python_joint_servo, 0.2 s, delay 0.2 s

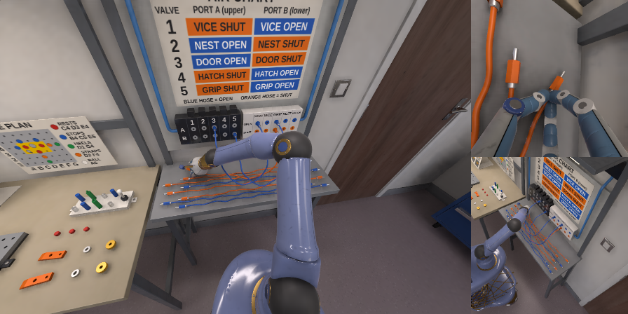R joints -160 -45 -128 103 -74 12 95, 635 256 19, 52 47 -71, 85 -39 36, 2, tips 0 -8 149, 6 4 148, -10 8 149. Torso joints 424. Base. Head -10 41. Camera 23 136 616, 74 -13 -66, -18 -98 0
arm.servo_j([-2.789, -0.791, -2.235, 1.793, -1.286, 0.207, 1.655])
arm.gripper.move(0.002)
arm.move_thumb(0.000, -0.008, 0.149)
arm.move_index(0.006, 0.004, 0.148)
arm.move_middle(-0.010, 0.008, 0.149)
torso.move(0.424)
base.move(0.000, 0.000, 0.000)
head.move(-0.176, 0.717)

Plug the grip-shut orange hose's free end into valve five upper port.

arm.servo_j([-2.755, -0.811, -2.178, 1.790, -1.314, 0.248, 1.661])
arm.gripper.move(0.000)
arm.move_thumb(0.000, 0.002, 0.144)
arm.move_index(-0.003, -0.002, 0.142)
arm.move_middle(0.002, -0.002, 0.142)
